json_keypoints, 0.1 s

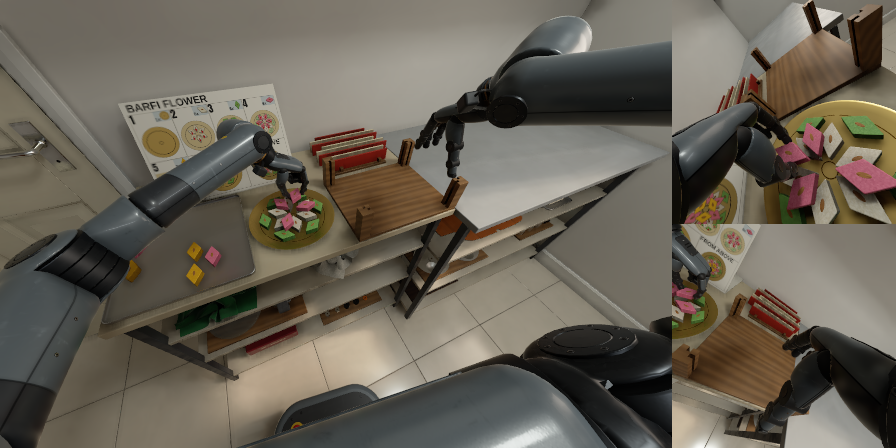R 498 -347 229, 0 0 -100, 100 0 0, 96, tips 17 -13 122, 29 106 123, 6 107 125, -18 107 121. L 665 -32 60, 0 0 -100, -35 94 0, 15, tips 16 -23 123, 25 -65 125, 6 -45 65, -13 -42 59. Camera 126 -20 498, 65 -17 -74, -25 -97 0
{"right": {"points": [498.0, -346.6, 349.1, 440.0, -346.6, 229.1, 556.0, -346.5, 229.1], "thumb": [16.8, -12.7, 121.9], "index": [29.1, 106.0, 123.5], "middle": [5.6, 107.0, 124.6], "ring": [-18.0, 106.8, 121.1]}, "left": {"points": [665.3, -32.4, 179.7, 658.6, -15.5, 59.8, 671.2, -48.7, 59.6], "thumb": [16.2, -22.9, 123.4], "index": [25.1, -65.2, 125.4], "middle": [5.6, -44.6, 65.3], "ring": [-13.4, -41.8, 58.5]}}

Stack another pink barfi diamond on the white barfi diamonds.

{"right": {"points": [497.8, -346.6, 349.1, 439.8, -346.5, 229.2, 555.8, -346.6, 229.1]}, "left": {"points": [665.5, -32.5, 177.5, 661.4, -22.7, 57.6, 668.7, -41.7, 57.5], "thumb": [17.7, -29.2, 122.0], "index": [24.2, -57.6, 123.4], "middle": [5.6, -44.6, 65.2], "ring": [-13.2, -41.0, 59.1]}}
